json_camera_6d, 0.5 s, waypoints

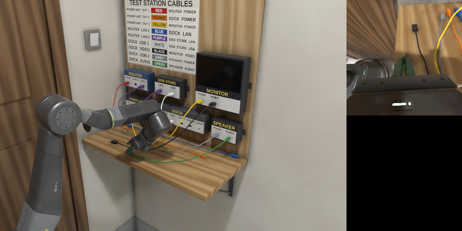R -181 147 1246, -59 51 63, 56 -31 77, 10. Base. Camera 1426, 0 -93 -37
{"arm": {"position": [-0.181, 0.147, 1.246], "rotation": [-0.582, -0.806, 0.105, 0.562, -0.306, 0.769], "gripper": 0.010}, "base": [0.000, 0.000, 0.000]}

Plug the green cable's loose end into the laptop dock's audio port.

{"arm": {"position": [-0.094, 0.123, 1.171], "rotation": [-0.279, -0.900, 0.335, 0.917, -0.145, 0.372], "gripper": 0.000}, "base": [0.000, 0.000, 0.000]}
